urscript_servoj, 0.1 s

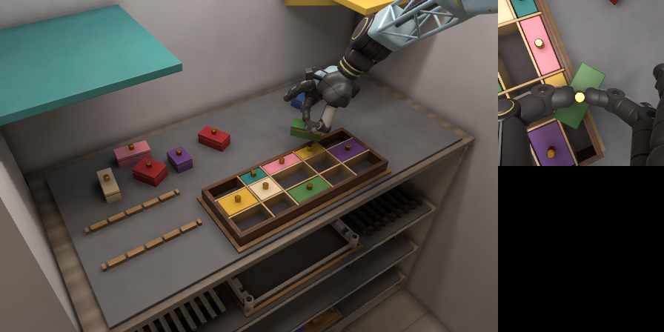R joints 8 30 -22 102 52 47 -20, 765 -190 129, 39 28 -88, 74 -67 11, 9, tips 0 -19 157, 30 99 175, 0 13 160, -30 95 176. Torso joints 442. Camera 316 611 793, 46 -58 -67, -78 -63 0
servoj([0.1328, 0.5256, -0.3767, 1.7807, 0.9015, 0.8229, -0.3528])
rq_move(241)
set_thumb([0.000, -0.019, 0.157])
set_index([0.030, 0.099, 0.175])
set_middle([0.000, 0.013, 0.160])
set_ring([-0.030, 0.095, 0.176])
set_torso([0.442])

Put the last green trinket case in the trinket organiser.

servoj([0.1058, 0.5331, -0.3273, 1.7593, 0.8770, 0.8556, -0.4278])
rq_move(255)
set_thumb([0.000, -0.009, 0.152])
set_middle([0.000, -0.004, 0.149])
set_ring([-0.030, 0.094, 0.177])
